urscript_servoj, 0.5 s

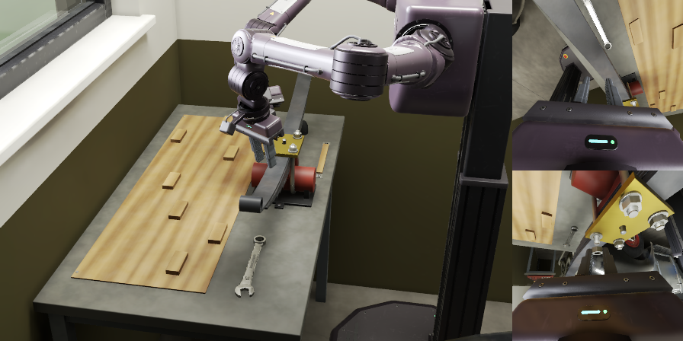R joints 101 24 -119 92 -35 42 47, 436 38 198, -37 56 -74, -83 -56 0, 18. L joints 123 67 -122 113 -81 25 10, 401 285 253, -14 -20 -97, 83 -56 0, 29. Torso joints 775. Base. Camera 135 1665 988, 18 -86 -48, -98 -20 -1
servoj([1.7626, 0.4174, -2.0837, 1.5980, -0.6124, 0.7356, 0.8173]) # right
rq_move(214) # right
servoj([2.1540, 1.1625, -2.1353, 1.9721, -1.4191, 0.4348, 0.1705]) # left
rq_move(188) # left
set_torso([0.775])
set_base([0.000, 0.000, 0.0000])

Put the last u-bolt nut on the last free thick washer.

servoj([1.7540, 0.4080, -2.0903, 1.5841, -0.6113, 0.7405, 0.8031]) # right
rq_move(255) # right
servoj([2.1535, 1.1626, -2.1352, 1.9710, -1.4198, 0.4352, 0.1695]) # left
